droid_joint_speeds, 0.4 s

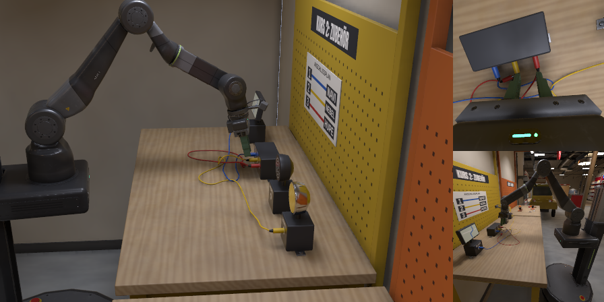R joints -1 49 71 -6 47 21, 694 -70 85, 22 -7 -97, -29 -96 0, 30. Torso joints 475. Base. Camera 252 -1690 744, 21 91 -37, 98 -22 1

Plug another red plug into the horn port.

[-0.33, 0.01, 0.02, -0.51, 0.19, 1.97, 0.73, 0.000, 0.000, 0.000, 0.000]
